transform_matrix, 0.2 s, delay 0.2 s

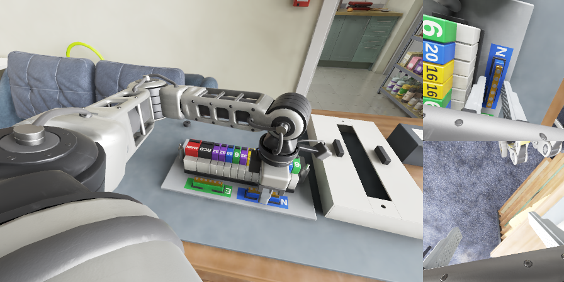R 298 -358 301, 0 0 -100, 0 100 0, 110. L 357 177 41, 0 1 -100, -82 -58 -1, 26. Base. Head 49 40. Camera 96 64 412, 51 58 -64, 75 -66 0
right matrix: -1.000 0.000 0.000 0.298 0.000 1.000 -0.001 -0.358 0.000 -0.001 -1.000 0.301; gripper: 0.110
left matrix: 0.575 -0.818 0.001 0.357 -0.818 -0.575 0.008 0.177 -0.006 -0.006 -1.000 0.041; gripper: 0.026
base: 0.000 0.000 0.000
head: 0.850 0.699

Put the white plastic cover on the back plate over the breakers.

right matrix: -1.000 0.000 0.000 0.298 0.000 1.000 -0.001 -0.358 0.000 -0.001 -1.000 0.300
left matrix: 0.579 -0.815 0.000 0.357 -0.815 -0.579 0.004 0.176 -0.003 -0.003 -1.000 0.050
head: 0.848 0.699
